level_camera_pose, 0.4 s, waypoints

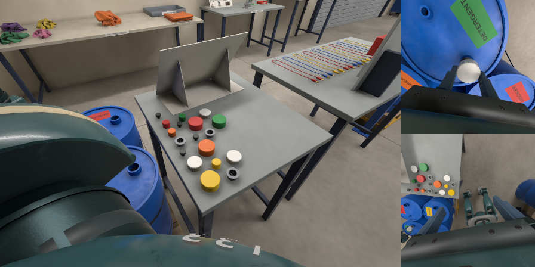R 212 20 242, 0 100 0, 77 0 -64, 110. L -600 434 446, 1 100 -1, 34 0 94, 48. Base. Head 40 44. Camera 498, 0 69 72, 100 0 0
R553505310500600500577500436110 L350609361501600499534500594048 B500500500 E500500

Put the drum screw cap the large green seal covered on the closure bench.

L390602362501600499562500578039
